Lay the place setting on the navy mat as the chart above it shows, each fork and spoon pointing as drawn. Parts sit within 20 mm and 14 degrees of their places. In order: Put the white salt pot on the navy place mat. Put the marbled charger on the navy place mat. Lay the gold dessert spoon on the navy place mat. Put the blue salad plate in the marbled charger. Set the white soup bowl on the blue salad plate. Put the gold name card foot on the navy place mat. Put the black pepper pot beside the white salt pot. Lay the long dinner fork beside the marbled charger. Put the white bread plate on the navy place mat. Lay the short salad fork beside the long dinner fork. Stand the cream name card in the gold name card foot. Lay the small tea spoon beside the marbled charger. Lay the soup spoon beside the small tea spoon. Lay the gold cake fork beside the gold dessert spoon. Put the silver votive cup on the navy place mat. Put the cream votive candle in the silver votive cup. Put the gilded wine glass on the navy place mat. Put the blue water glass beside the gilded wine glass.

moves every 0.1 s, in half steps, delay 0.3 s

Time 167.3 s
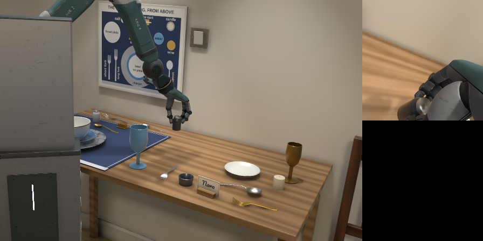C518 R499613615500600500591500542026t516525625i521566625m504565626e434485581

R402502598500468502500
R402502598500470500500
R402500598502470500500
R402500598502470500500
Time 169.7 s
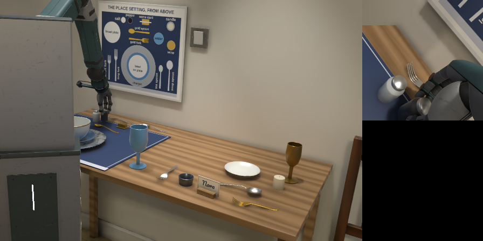C518 R418633694500600500527500596026t515525624i521566625m504566626e403502626

hold
hold
hold
Rt500508498i500496499m501496498
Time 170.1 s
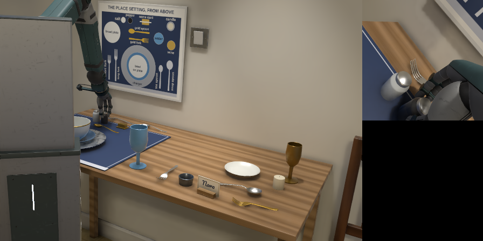C518 R418637694500600500527500596026t515525624i521566625m504566626e404505628

Rt499500500i501500500m501500500
Rt500498500i500502500m500502500
Rt500497500i500504500m499504500
Rt500492500i499510500m499510500
Rm500510500
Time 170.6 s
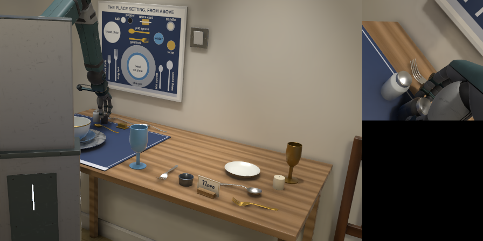C518 R418637694500600500527500596028t515523625i521567625m504566626e404505628

Rt500496500i500506500
hold
hold
hold
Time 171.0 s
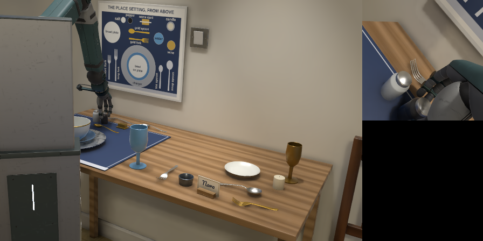C518 R418637694500600500527500596043t514517625i520575625m503575626e404505628

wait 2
R500494500
R500482500
R500464500
R500446500
R500440500
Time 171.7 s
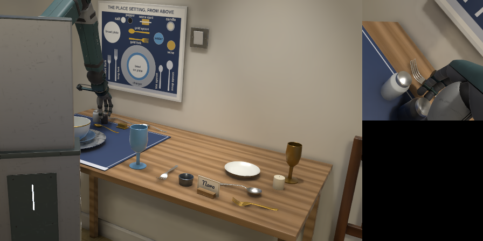C518 R418636694500600500527500596047t514516624i521577625m504578626e404504627

R500446500
R500464500
R500484502
hold
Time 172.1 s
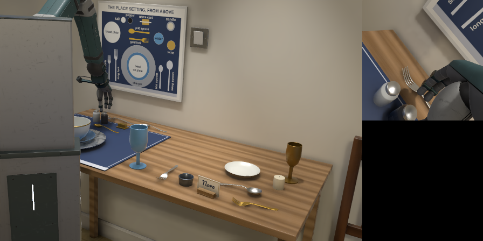C518 R418626694500600500527500596047t514516624i521577625m504578626e402497622

R500500500
hold
R497498506498496498500t501507500i500496501m501494500
R496496518493488495500
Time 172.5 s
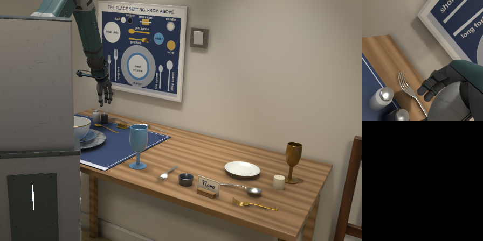C518 R418621695500600500527500596047t514516624i521577625m504578626e402494620

R492496533485474488500t500506500i500495500m500494500
R488498547478458481500t500501500m500499500
R487502553473448476500t500506499i500494499m500497499
R487504553471442476500t500500499i500499500m500499500
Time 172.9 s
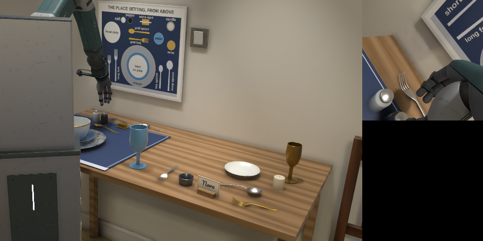C518 R418621697503600496520503598037t515522624i521574626m504573626e401495620

R485504551471438478500t500505499i500496499m500497499
R486504549470436480500t500498500i500501500m499500500
R486506547472436482500t500503500i500497500m500499500
R486512547474438484500t501507499i500495499m500498499
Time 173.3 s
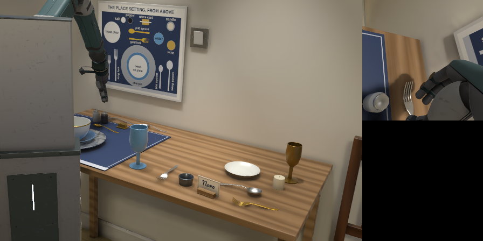C518 R416621709528594480477526594029t515525624i521569625m504570625e399504628

R486520543475440489500t501509498i500494499m500497499
R489528535479446491500t500496501i500503501m500501501
R495534526487460494500m500502501
R498538516492480497500
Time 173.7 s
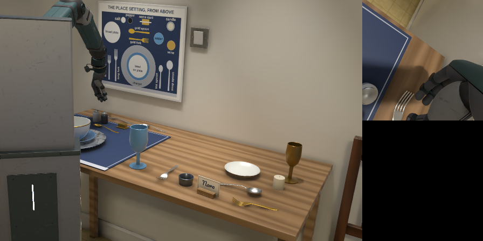C518 R413623719548585480442548566020t516531623i521564624m504568624e396520637

R499532508498492500500
R500516502
hold
R500498500500500500500
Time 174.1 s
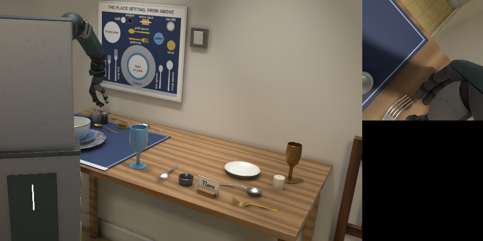C518 R413630723554583483432554550030t515525624i521569626m504569625e396531641

hold
hold
R500516500
R500532500
